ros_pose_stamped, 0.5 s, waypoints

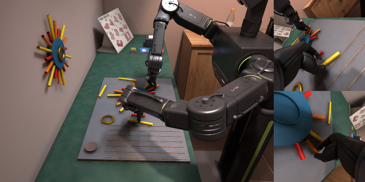R 403 -161 34, -42 -4 -91, 59 -77 -25, 0, tips 12 32 105, 13 50 105, 5 37 57, -8 35 50, -18 34 45. L 479 124 44, -1 0 -100, 24 97 0, 10, tips 12 -24 104, 13 -56 105, 6 -36 62, -8 -34 55, -18 -32 50. Base. Camera 480 808 635, 2 -84 -55, -100 -2 0
right_pose: {position: {x: 0.4030, y: -0.1614, z: 0.0336}, orientation: {x: -0.916, y: -0.337, z: 0.209, w: 0.057}}
right_gripper: {position: 0.0000}
right_thumb: {thumb_x: 0.0122, thumb_y: 0.0318, thumb_z: 0.1046}
right_index: {index_x: 0.0134, index_y: 0.0501, index_z: 0.1054}
right_middle: {middle_x: 0.0051, middle_y: 0.0366, middle_z: 0.0568}
right_ring: {ring_x: -0.0082, ring_y: 0.0351, ring_z: 0.0505}
right_little: {little_x: -0.0181, little_y: 0.0337, little_z: 0.0455}
left_pose: {position: {x: 0.4795, y: 0.1239, z: 0.0441}, orientation: {x: -0.123, y: -0.992, z: -0.001, w: 0.003}}
left_gripper: {position: 0.0095}
left_thumb: {thumb_x: 0.0122, thumb_y: -0.0237, thumb_z: 0.1043}
left_index: {index_x: 0.0128, index_y: -0.0555, index_z: 0.1055}
left_middle: {middle_x: 0.0055, middle_y: -0.0362, middle_z: 0.0625}
left_ring: {ring_x: -0.0084, ring_y: -0.0335, ring_z: 0.0554}
left_little: {little_x: -0.0182, little_y: -0.0323, little_z: 0.0499}
base: {forward: 0.0000, left: 0.0000, turn_left: 0.000}

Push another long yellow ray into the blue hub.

right_pose: {position: {x: 0.4029, y: -0.1629, z: 0.0331}, orientation: {x: -0.916, y: -0.338, z: 0.209, w: 0.057}}
right_thumb: {thumb_x: 0.0131, thumb_y: 0.0370, thumb_z: 0.1027}
right_index: {index_x: 0.0143, index_y: 0.0457, index_z: 0.1040}
right_middle: {middle_x: 0.0050, middle_y: 0.0365, middle_z: 0.0569}
right_ring: {ring_x: -0.0083, ring_y: 0.0352, ring_z: 0.0511}
right_little: {little_x: -0.0179, little_y: 0.0337, little_z: 0.0455}
left_pose: {position: {x: 0.4794, y: 0.1224, z: 0.0444}, orientation: {x: -0.123, y: -0.992, z: -0.001, w: 0.003}}
left_gripper: {position: 0.0102}
left_thumb: {thumb_x: 0.0123, thumb_y: -0.0243, thumb_z: 0.1043}
left_index: {index_x: 0.0128, index_y: -0.0555, index_z: 0.1054}
left_middle: {middle_x: 0.0055, middle_y: -0.0361, middle_z: 0.0625}
left_ring: {ring_x: -0.0085, ring_y: -0.0339, ring_z: 0.0548}
left_little: {little_x: -0.0178, little_y: -0.0324, little_z: 0.0491}
base: {forward: -0.0001, left: 0.0001, turn_left: 0.000}
